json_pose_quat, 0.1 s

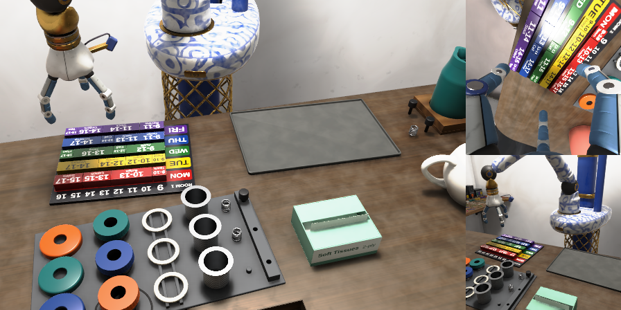R 521 -166 168, -8 -2 -100, 98 18 -9, 118, tips 0 -68 147, 58 33 147, -58 33 147. Base. Camera 1272 171 706, -75 -2 -66, -4 100 1
{"arm": {"position": [0.521, -0.166, 0.168], "rotation": [0.025, -0.637, -0.769, 0.035], "gripper": 0.118, "thumb": [0.000, -0.068, 0.147], "index": [0.058, 0.033, 0.147], "middle": [-0.058, 0.033, 0.147]}, "base": [0.000, 0.000, 0.000]}

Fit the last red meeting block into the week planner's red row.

{"arm": {"position": [0.500, -0.159, 0.180], "rotation": [0.029, -0.638, -0.769, 0.037], "gripper": 0.142, "thumb": [0.000, -0.082, 0.147], "index": [0.071, 0.041, 0.147], "middle": [-0.071, 0.041, 0.147]}}
